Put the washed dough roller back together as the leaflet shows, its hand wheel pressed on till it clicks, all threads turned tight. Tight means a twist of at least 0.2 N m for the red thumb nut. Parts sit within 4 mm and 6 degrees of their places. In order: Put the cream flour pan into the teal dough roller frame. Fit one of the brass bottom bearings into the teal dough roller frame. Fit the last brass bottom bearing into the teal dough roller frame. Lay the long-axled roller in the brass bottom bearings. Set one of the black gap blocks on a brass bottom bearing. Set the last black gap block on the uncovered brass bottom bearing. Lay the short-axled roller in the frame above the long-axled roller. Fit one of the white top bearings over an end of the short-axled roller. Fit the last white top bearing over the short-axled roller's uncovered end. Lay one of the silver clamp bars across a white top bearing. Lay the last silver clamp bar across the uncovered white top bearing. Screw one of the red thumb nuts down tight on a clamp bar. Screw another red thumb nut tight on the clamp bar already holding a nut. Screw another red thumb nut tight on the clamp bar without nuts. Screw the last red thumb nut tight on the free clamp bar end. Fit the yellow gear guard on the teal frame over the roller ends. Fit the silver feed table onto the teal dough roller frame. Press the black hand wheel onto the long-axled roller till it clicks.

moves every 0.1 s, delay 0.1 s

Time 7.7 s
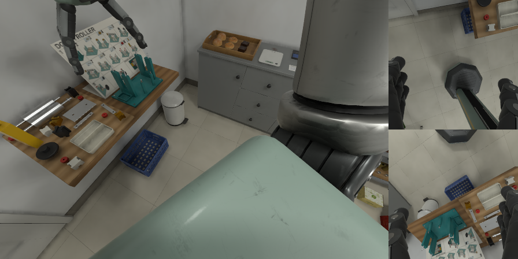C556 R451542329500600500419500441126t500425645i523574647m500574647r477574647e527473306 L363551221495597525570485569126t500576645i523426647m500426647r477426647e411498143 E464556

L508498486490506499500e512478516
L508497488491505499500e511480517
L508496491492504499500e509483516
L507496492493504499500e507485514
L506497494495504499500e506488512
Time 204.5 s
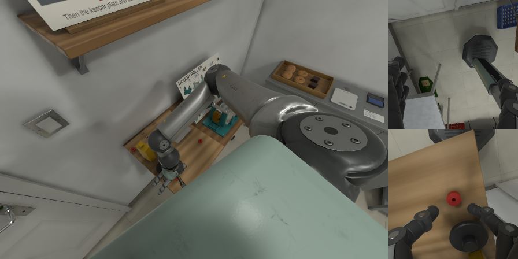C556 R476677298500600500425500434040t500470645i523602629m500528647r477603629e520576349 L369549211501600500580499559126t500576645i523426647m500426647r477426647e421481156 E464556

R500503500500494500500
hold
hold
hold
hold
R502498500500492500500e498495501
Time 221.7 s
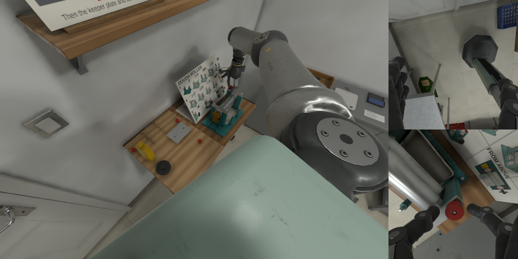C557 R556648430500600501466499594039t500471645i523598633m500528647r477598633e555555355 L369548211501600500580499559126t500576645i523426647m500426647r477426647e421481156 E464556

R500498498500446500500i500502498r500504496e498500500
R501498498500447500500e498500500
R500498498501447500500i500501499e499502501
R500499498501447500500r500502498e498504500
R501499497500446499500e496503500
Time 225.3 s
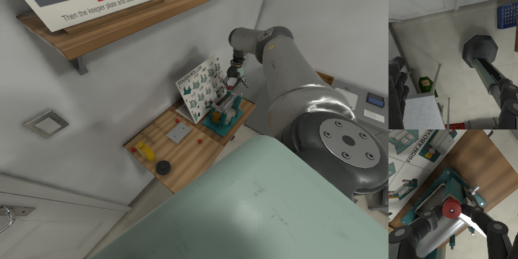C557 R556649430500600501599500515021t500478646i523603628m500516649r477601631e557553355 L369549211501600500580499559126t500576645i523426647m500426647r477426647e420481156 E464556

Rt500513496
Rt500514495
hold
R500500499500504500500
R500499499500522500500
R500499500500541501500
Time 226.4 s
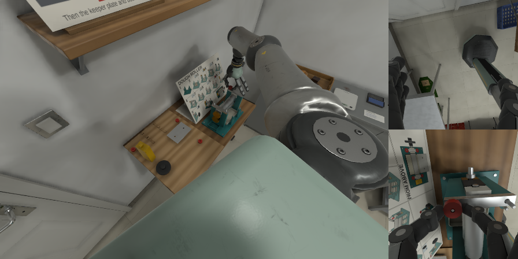C556 R556649430500600501572500431021t500478646i523603628m500517650r477601630e551559356 L369549211501600500580499559126t500576645i523426647m500426647r477426647e421481156 E464556

R499499499501553500500t500508496e496503500
R500499499500552501500t500510496e499501499
R500499499500552501500e498501501
R500499499500553500500e499500500
R500499499501552500500t500504501e500500500
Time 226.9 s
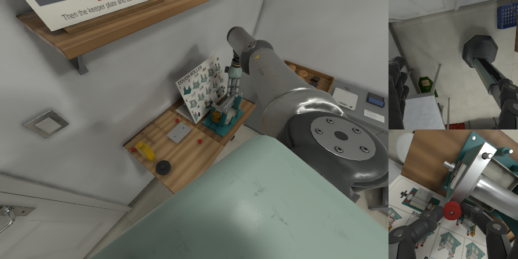C557 R556649430500600501482500402020t500478644i523603628m500516649r477601630e548561355 L369548211501600500580499559126t500576645i523426647m500426647r477426647e421481156 E464556

R501498499501552500500t500505502e500500500
R501499499501552501500t500507502e500501500
R501499499500552500500t500510501e497501500
R502500498500553500500t500512498e498501500
R501500498500552501500t500512495e501500500
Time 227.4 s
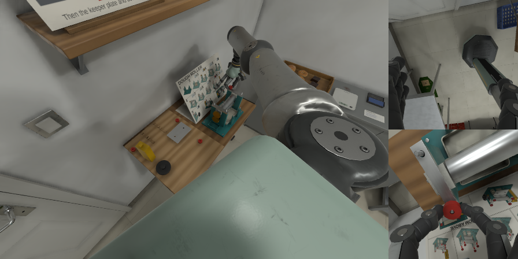C556 R556648430500600501408501461020t500479647i523603628m500517650r477601630e548561356 L369548211501600500580499559126t500576645i523426647m500426647r477426647e421481156 E464556

R501500498500552501500e500501500
R500500498500552501500e499502500
R500500498500552500500e499501499
R500500497500552500500e499501500
R500500498501552500500e499501500
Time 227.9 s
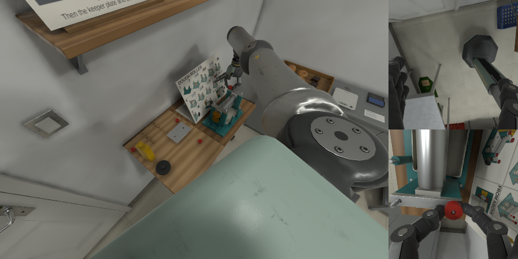C557 R556648430500600501417500556020t500481646i523603628m500518650r477601630e548561355 L369548211501600500580499559126t500576645i523426647m500426647r477426647e421481156 E464556

R501500498500552501500e501500500
R501499497500552501500t500500499e499501500
R501500498500552500500t500499498e498502500
R500500498500553500500t500500497e500500500
R500499496500552500500t500502496e498501500
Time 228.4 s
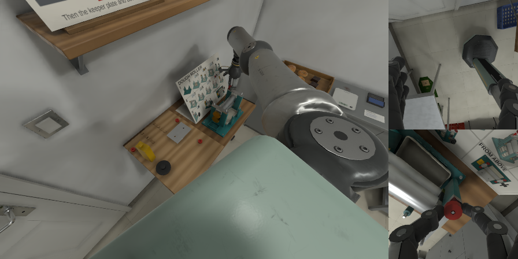C557 R556649430500600501511499599021t500478645i523603628m500517650r477601630e548561355 L369548211501600500580499559126t500576645i523426647m500426647r477426647e421481156 E464556

R500499496500552501500t500505496e498502500
R500499495500552501500t500508497e496504500
R500498495500548500500e499500501
R499498496500530500500e501498500
R499498496500511500500t500503502e501499500
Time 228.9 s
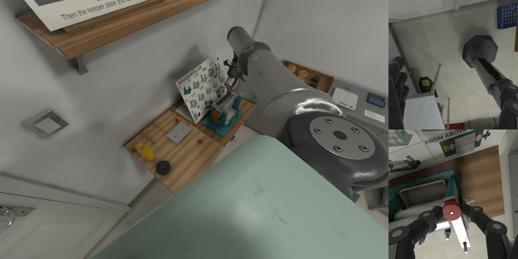C557 R557649430500600501583499556020t500478643i523603628m500516649r477601630e547562355 L369548211501600500580499559126t500576645i523426647m500426647r477426647e421481155 E464556

Rt500505503
Rt500508503
Rt500507502m500490497r500502498
R499500496500498500500t500502499m500496499r500501499
R499500497500496500500t500499497m500499500r500501500
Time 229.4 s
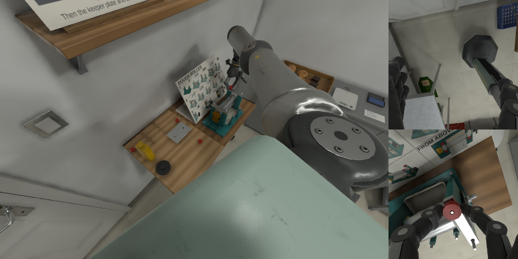C557 R556648430500600501588499547021t500479648i523603628m500517650r477601630e548562355 L369548211501600500580499559126t500576645i523426647m500426647r477426647e421481156 E464556

R500500497500493500500t500498497m500499499
R500499497500488500500t500497498m500499499r500501499
R500499498500472500500m500500499r500499501
R500499498500455500500t500496499m500502499r500498502e513488501
R500499497500448500500t500493500m500506498r500501500
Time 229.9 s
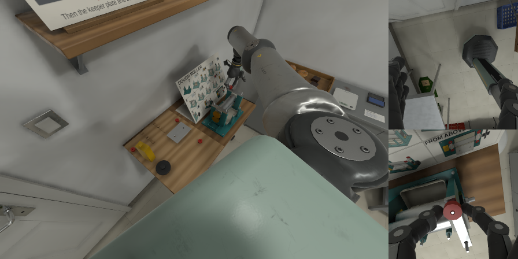C557 R557649430500600501574499567025t500476645i523603628m500519650r477602630e550560355 L369548211501600500580499559126t500576645i523426647m500426647r477426647e421481156 E464556

R500499497500447500500t500490500m500511497
R500498497500447500500m500509498e502496500
R500498498500447499500t500495500i500499501m500505499e498499500
R500499498500448499500t500499500m500501500r500501499e497501499
R500499498500447500500t500501500m500499500e498501501
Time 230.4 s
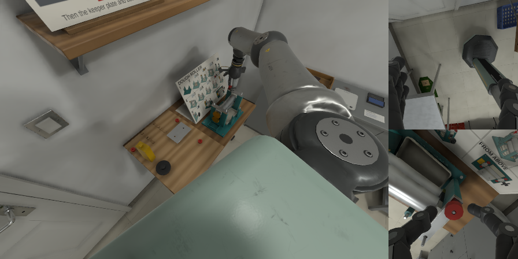C557 R556649430500600501483499598044t500467645i523603628m500529647r477601630e555555355 L369548211501600500580499559126t500576645i523426647m500426647r477426647e421481156 E464556

R500498498500446500500t500502500e497502500
R501498498500446500500t500503500r500502498e496503499
R500499498500446500500t500503500e497501500
R500499498501447500500e499503500
R500499498501448500500
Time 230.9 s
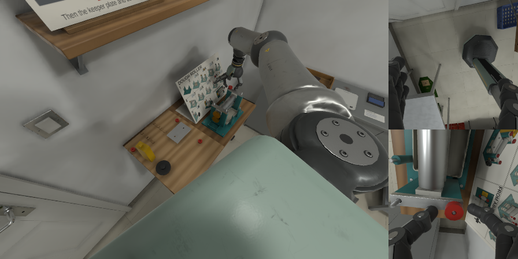C557 R556649430500600501404500527041t500470645i523602629m500528647r477601631e555555355 L369548211501600500580499559126t500576645i523426647m500426647r477426647e421481156 E464556

R501499498500447499500e496501501
R500498498500446499500e494503501
R499499498500447499500e495503499
R500499498500447500500e497501501
R500498498500446500500e497501501
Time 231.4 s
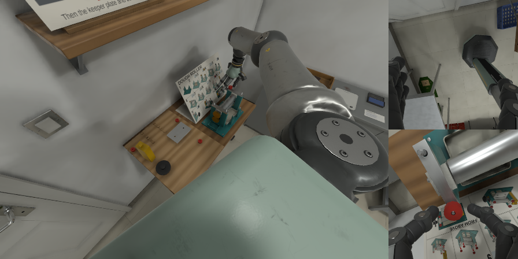C557 R556649430500600501420501441040t500470645i523602629m500528647r477601631e555555355 L369548211501600500580499559126t500576645i523426647m500426647r477426647e421481156 E464556

R501498498501446500500e499503500
R501499498501448500500e499503500
R500499497500447499500e497501500
R499499497500446499500e496502500
R499499498500446500500e496502500
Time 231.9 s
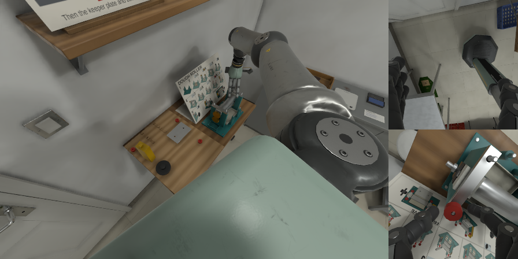C557 R556649430500600501508501400040t500470645i523602629m500528647r477601631e555555355 L369548211501600500580499559126t500576645i523426647m500426647r477426647e421481156 E464556

R500499498500447500500e497502500
R500499498500447499500e497500500
R501499498501447499500e501499501
R500498498501447500500
R501499498500447500500e502495500
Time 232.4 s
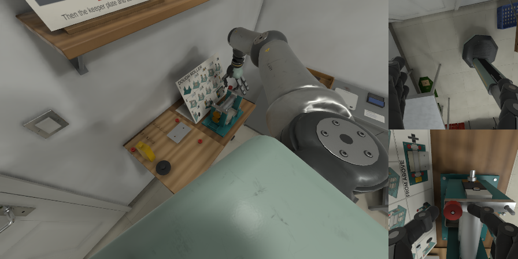C557 R556649430500600501589500455040t500470645i523602629m500528647r477601631e555555355 L369548211501600500580499559126t500576645i523426647m500426647r477426647e421481156 E464556

R500499497500446500500
R500499498500450500500
R500499498500470500500
R500499498500489500500
hold
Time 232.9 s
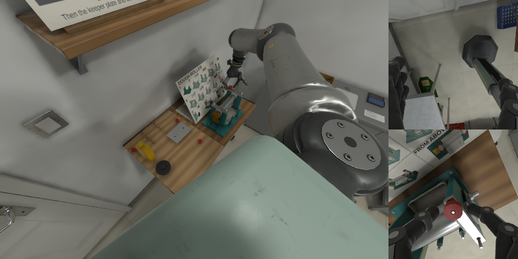C557 R556649430500600501592500540040t500470645i523602629m500528647r477601631e558550355 L369548211501600500580499559126t500576645i523426647m500426647r477426647e421481156 E464556

hold
Rt500509500i500501499m500492500r500503497
Rt500510500m500489501
Rm500489501
Rm500488500r500503497
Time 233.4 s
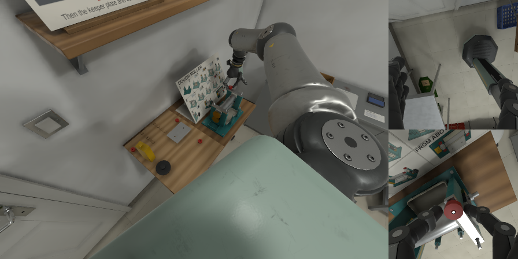C557 R556649430500600501591500541024t500478645i523603629m500520648r477601631e558550355 L369548211501600500580499559126t500576645i523426647m500426647r477426647e421481156 E464556

Rm500486498
Rt500503500m500485497
Rt500504499m500485496
Rt500506498
Rt500508498
Rt500510497
Rt500512496
hold
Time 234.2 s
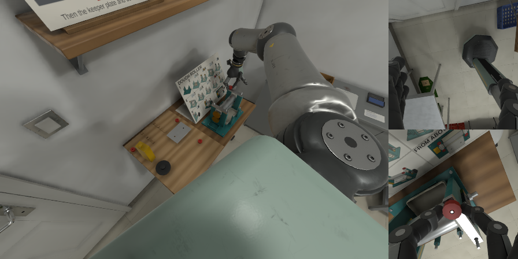C557 R557648430500600501591499540020t500479645i523603628m500517649r477601631e558550355 L369548211501600500580499559126t500576645i523426647m500426647r477426647e421481156 E464556

R499499498500504500500
R499499498500523500500
R499499499500543500500
R500499499500552501500
R500498499501554501500
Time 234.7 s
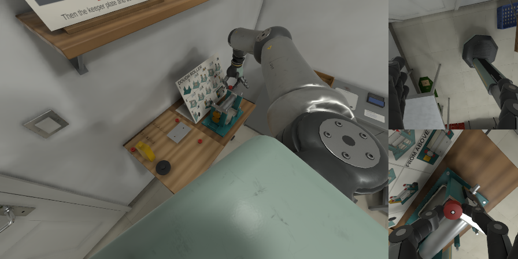C557 R556648431500600502599500488021t500480645i523603628m500519650r477601631e555554355 L369548211501600500580499559126t500576645i523426647m500426647r477426647e421481156 E464556

R500499496500555501500t500501500
R498499493499555501500e478520500
R495498491499555501500t500499500e473521500
R491498491499555502500e484512500
R489498492499555502500e494504500
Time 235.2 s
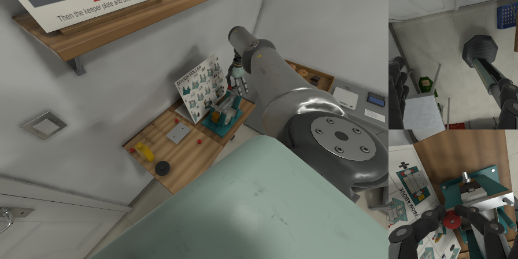C557 R558649430501600501540501408012t500480645i523603628m500510647r477601631e547561355 L369548210501600500580500559126t500576645i523426647m500426647r477426647e419481155 E464556

R490498495500554502500e495503500
R491499498500553502500t500501499e497501500
R492499500500553501500t500503499e499498500
R494499502501554501500t500505498e499499500
R495499503501554501500t500506498e497501500
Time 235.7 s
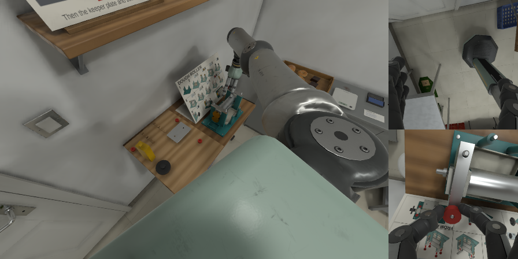C556 R557649430501600500451501413018t500479645i523603628m500515649r477601631e548562356 L369548211501600500581499559126t500576645i523426647m500426647r477426647e420481157 E464556

R496499503501554501500t500507498e497501500
R497499503501553501500e499500500
R498499503501553500500e499499500
R499499504501554500500t500501501e501497501
R500499504502554500500t500502501e499500500
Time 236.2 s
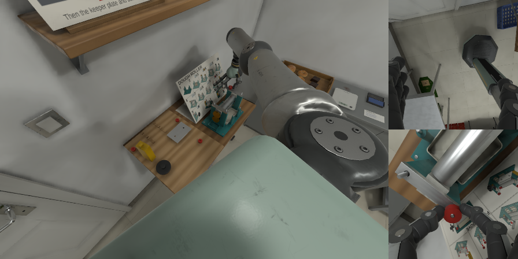C556 R556649430500600500400500507019t500479645i523603628m500515649r477601631e548562356 L369549211501600500580499559126t500576645i523426647m500426647r477426647e420481157 E464556

R502499503502554500500t500504500e498502500
R504500502501554500500t500507498e501500500
R505500502501554500500t500510497e503498500
R505500501501554500500t500512495e499501500
R506499500501554501500e500502500
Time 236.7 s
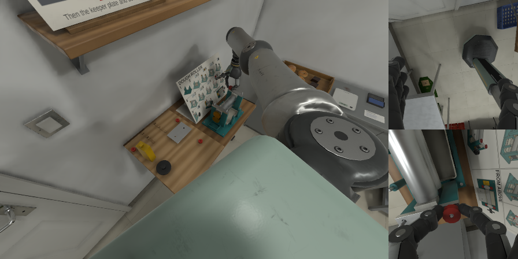C557 R555649430500600501455499589018t500479646i523603628m500515649r477601630e548562356 L369549211501600500580499559126t500576645i523426647m500426647r477426647e421481156 E464556

R506500499500554500500e502500500
R506499499500555500500e501500500
R506499498500554500500e500501500
R506500497500555500500e498503500
R505499496500554499500e497503499
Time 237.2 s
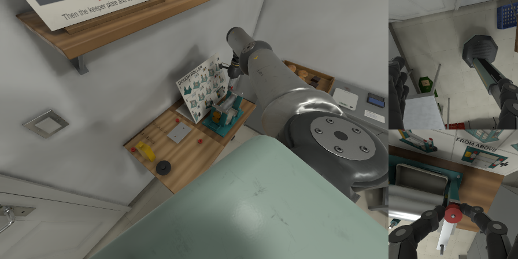C557 R556649430499600501544499590018t500481645i523603628m500516649r477601630e548562355 L369548211501600499580499559126t500576645i523426647m500426647r477426647e421481155 E464556

R505499495500551499500e496504500
R504499495500532500500
R504499494500512500500
hold
hold
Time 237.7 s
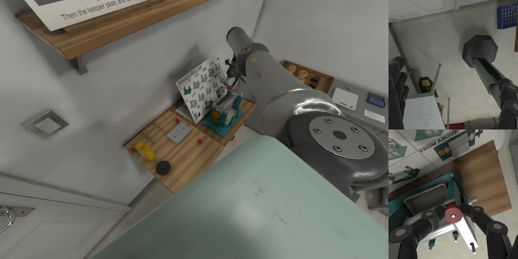C557 R556649431499600502587500549018t500481645i523603628m500517649r477601630e546563354 L369548211501600499580499559126t500576645i523426647m500426647r477426647e421481155 E464556

R503499494499498499500t500500501m500490497r500502498
R503499494499497499500t500500501m500496499r500501499
R503498494499494500500t500500499m500501500r500501500
R503498493500488500500t500500499
R503498494500471500500m500501500r500501499e504498500
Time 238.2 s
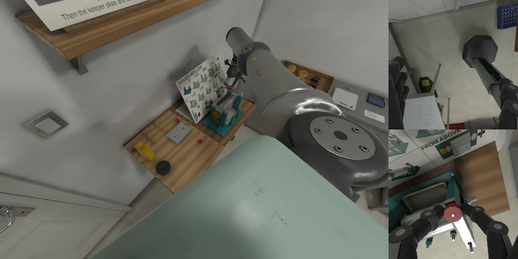C557 R556649430500600501583500556022t500478645i523603628m500518650r477601631e547562355 L369548211501600499580499559126t500576645i523426647m500426647r477426647e421481155 E464556

R502498496500454499500t500500499r500499501
R501499497500447499500t500498499m500502499r500498502
R500499497500446500500t500493500m500506498r500501500
R500499497500446500500t500489500m500511497
R500499497500446500500t500490500i500499501m500511496
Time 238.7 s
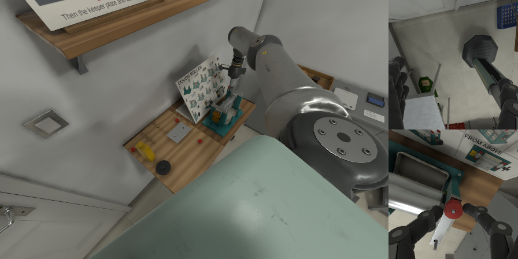C557 R556649430500600501500499600033t500473645i523603628m500524648r477602630e554556355 L369548211501600499580499559126t500576645i523426647m500426647r477426647e421481156 E464556

R500499497500447499500t500494500m500505498e501497500
R500499498500447499500t500499500m500501500r500501499e496501500
R500499498500447500500m500498501e496503500
R500498498500446500500t500502500e497503500
R500499498500447500500t500503500r500502498e497502500
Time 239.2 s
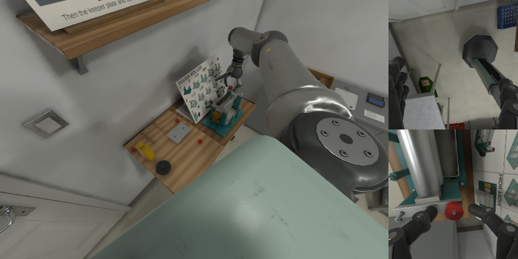C557 R556649430500600501421499561043t500468645i523602629m500529647r477601631e555555355 L369548211501600500580499559126t500576645i523426647m500426647r477426647e421481156 E464556

R500498498500446500500e497501500
R500498498500447499500e496501500
R500499498501447499500e498503500
R500499498500446500500e497501500
R501499498500446500500e497502499
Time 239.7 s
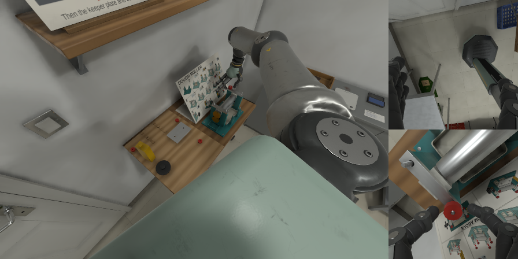C557 R556649430500600501406500465040t500471645i523602629m500528647r477601631e555555355 L369548211501600500580499559126t500576645i523426647m500426647r477426647e421481156 E464556

R500498498500446500500e497501500
R500499498500447499500e497501500
R500499498500446499500e497500500
R500499498500447500500e498500500
R500498498500447500500e498501500
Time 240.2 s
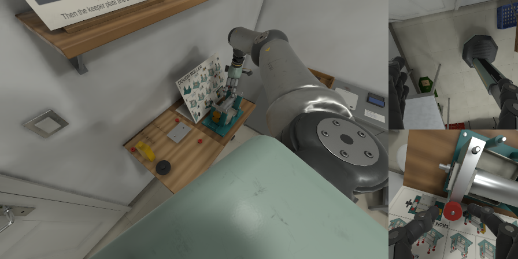C557 R556649430500600501492501400040t500471645i523602629m500528647r477601631e555555355 L369548211501600500580499559126t500576645i523426647m500426647r477426647e421481156 E464556

R500499497501447500500e500504500
R500499497501446500500
R501499498500446499500e496501501
R500498498500447499500e493505500
R499499498500446500500e496503500
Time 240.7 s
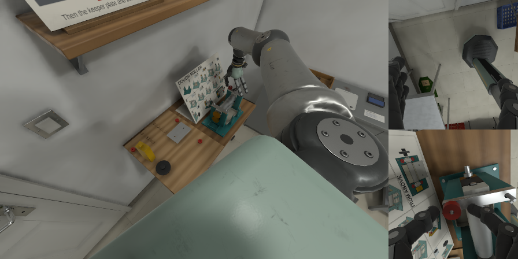C557 R556649430500600501574500433040t500471645i523602629m500528647r477601631e556555355 L369548211501600500580499559126t500576645i523426647m500426647r477426647e420481156 E464556

R500499498500447500500
R500499498500447500500
R501499497500446500500
R501499497500451500500
R501499498500470500500
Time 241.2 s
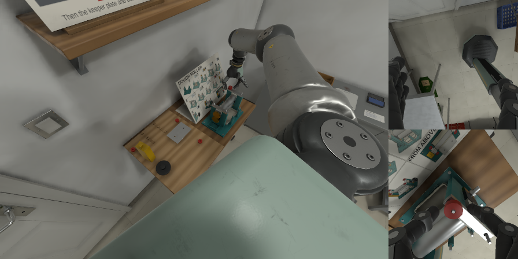C557 R556649430500600501596500528040t500471645i523602629m500528647r477601631e557552355 L369549211501600500580499559126t500576645i523426647m500426647r477426647e421481156 E464556

R500499498500489500500
hold
hold
Rt500509500i500501499m500492500r500503497
Rt500510500m500489501
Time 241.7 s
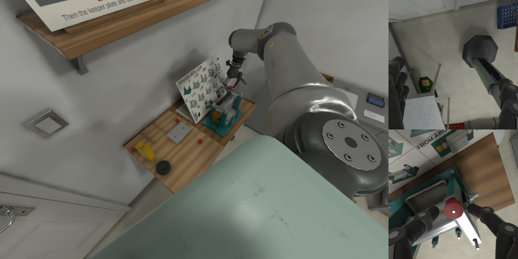C557 R556649430500600501589500545037t500472645i523602629m500527647r477601631e558550355 L369549211501600500580499559126t500576645i523426647m500426647r477426647e421481156 E464556

Rm500489501
Rm500488500r500503497
Rm500486498
Rt500504500m500485497
Rt500506500m500485497
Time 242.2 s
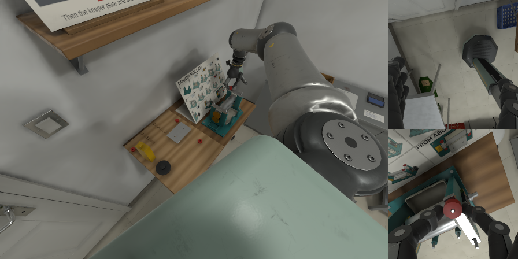C557 R557649430500600501589499545022t500478645i523603628m500517649r477601631e558550355 L369548211501600500580499559126t500576645i523426647m500426647r477426647e420481156 E464556

Rt500508499m500486496
Rt500510498
Rt500511497
Rt500512495
hold
R499499499500504500500
R499499499501523500500
R499499500501543501500
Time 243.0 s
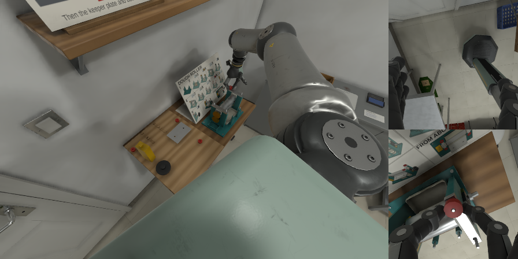C557 R556649430501600501592499539020t500480645i523603628m500518650r477601631e558551355 L369549211501600500580499559126t500576645i523426647m500426647r477426647e420481156 E464556

R500499500500553501500
R500499500500556501500t500500499
R500499497499556501500e485517502
R499499493499555501500e482519500
R495498491499555501500t500503500
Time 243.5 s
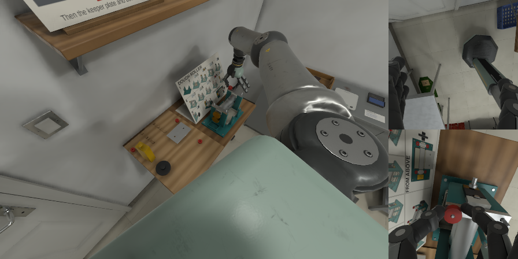C557 R557649431500600502588501452021t500479645i523603628m500517650r477601631e554556354 L369548211501600499580500559126t500576645i523426647m500426647r477426647e420481155 E464556

R491498491499556502500t500504500e483513500
R488498492500554502500t500502500e491506500
R491498495500555501500e496502499
R491499497500555502500e498500500
R491499499500554502500e499499500
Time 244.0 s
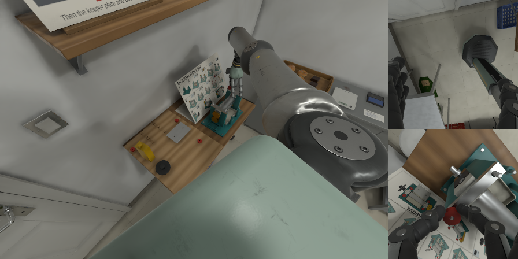C556 R558649430501600501503501400014t500480645i523603628m500512648r477601631e548562356 L368548211501600500580499559126t500576645i523426647m500426647r477426647e420481156 E464556

R492499501501554502500t500502499e497501500
R492499502501554501500e496501500
R494499502501555501500t500503499e499499500
R497500503501554501500t500501500e502498500
R498500503501554501500t500503500
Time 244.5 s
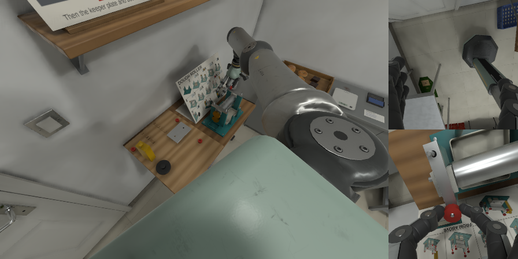C556 R557649430501600501416501446019t500479645i523603628m500515649r477601631e548562356 L369549211501600500581499559126t500576645i523426647m500426647r477426647e420481157 E464556

R500499503501555501500t500504499e498501500
R501500503501554501500t500507498e503498500
R502500503501554500500t500509497e501499500
R503500502501555500500t500511496e499501500
R504500501501555500500e501500500
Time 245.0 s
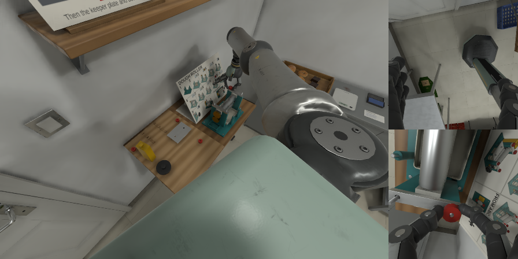C556 R556649430500600501416500554019t500478646i523603628m500515649r477601631e548562356 L369549211501600500581499559126t500576645i523426647m500426647r477426647e421481157 E464556

R505500501500554500500e501499500
R506499500500555500500e499501499
R506499499501556500500e499502500
R506500498501555500500e502501500
R506500497500555500500e500502499
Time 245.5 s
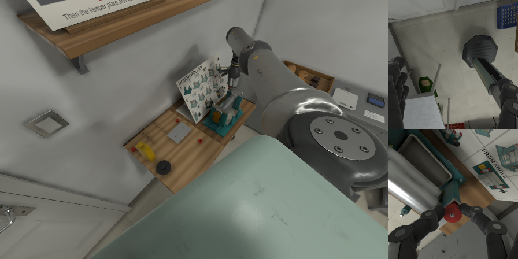C557 R556649430500600501493499600018t500480645i523603628m500516649r477601631e548562355 L369549211501600500580499559126t500576645i523426647m500426647r477426647e421481156 E464556

R506499496500555500500e500501500
R505500496500555500500e497503500
R505500495499552500500e497503501
R504499494499533500500e499502500
Re500501500
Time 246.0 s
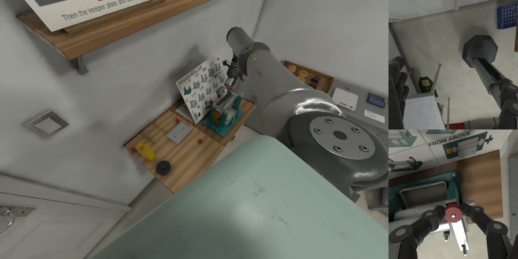C557 R556649431500600501584499554018t500481645i523603628m500517649r477601631e547562355 L369548211501600499580499559126t500576645i523426647m500426647r477426647e421481155 E464556

hold
hold
R503499493500499499500t500500501m500490497
R503499493500498499500t500500501m500496499r500501499
R503499493499494500500t500500499m500501500r500501500
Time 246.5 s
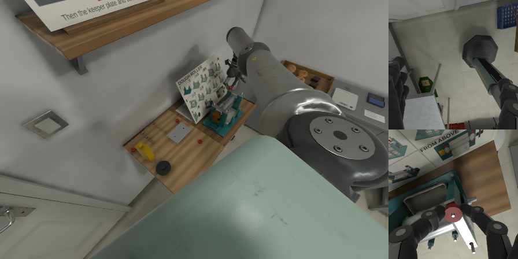C557 R556649431500600502586499551019t500480645i523603628m500517649r477601630e547563355 L369548211501600499580499559126t500576645i523426647m500426647r477426647e421481155 E464556

R502499494499488500500t500500499
R502499495500472500500
R502498496500456500500t500500499m500500499r500499501
R501499496500449499500t500498499m500502499r500498502
R500499497500448499500t500494499m500506498r500500501
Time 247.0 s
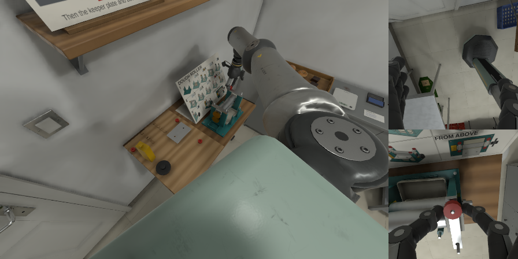C557 R556649430500600501550499587024t500478645i523603628m500519649r477601630e553558356 L369548211501600500580499559126t500576645i523426647m500426647r477426647e421481156 E464556

R500499497500449500500t500490500m500510497r500502499
R499499498500449500500t500490500i500499501m500511497e501498499
R500499498500449500500t500494501m500505499
R499499498500449499500t500498500m500501500e497500500
R500498498500449499500t500501500m500498500r500501499e495502500
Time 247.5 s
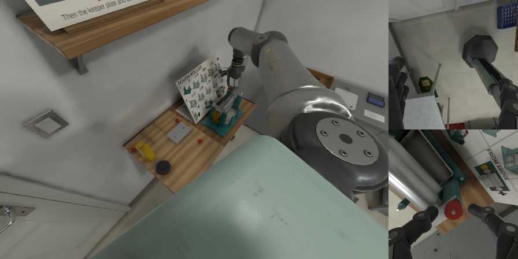C557 R556649430500600501456499590044t500468645i523603629m500530646r477602630e555555355 L369548211501600500580499559126t500576645i523426647m500426647r477426647e421481156 E464556

R500498498500448500500t500502500m500498500e495504500
R501499498500448500500t500503500e497503500
R501499498500449500500t500502500e497502500
R500499497500449500500e498501500
R500499498501448499500e499502501
